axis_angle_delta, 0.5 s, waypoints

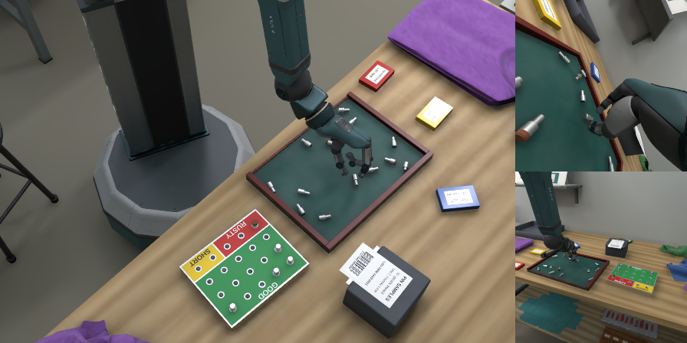R 596 294 41, 42 -5 -91, 64 72 26, 11, tips 15 27 124, 15 63 126, 6 43 74. Camera 1164 -145 1133, -50 19 -84, 38 93 -1

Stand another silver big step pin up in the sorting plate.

position: -0.5 0.3 -0.9; rotation: -0.68 -0.42 0.60 37.4; gripper: 1.0; thumb: 0.0 0.2 0.0; index: 0.0 0.1 0.0; middle: 0.0 0.0 0.1
